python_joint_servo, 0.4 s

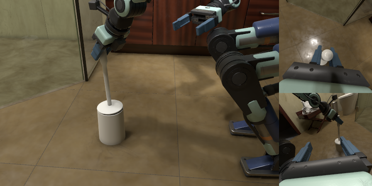R joints 35 64 -2 121 105 75 -24, 276 -132 398, 69 68 -24, 68 -72 -9, 94. L joints -4 76 7 60 131 -1 5, 554 -31 338, 50 -38 -78, -59 -81 1, 27. Torso joints 38. Camera 356 708 652, 8 -85 -52, -100 -10 0
right.servo_j([0.610, 1.123, -0.029, 2.104, 1.836, 1.316, -0.422])
right.gripper.move(0.094)
left.servo_j([-0.078, 1.328, 0.118, 1.042, 2.281, -0.026, 0.095])
left.gripper.move(0.027)
torso.move(0.038)

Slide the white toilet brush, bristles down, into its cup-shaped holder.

left.servo_j([-0.053, 1.313, 0.104, 1.095, 2.287, 0.062, 0.087])
left.gripper.move(0.000)
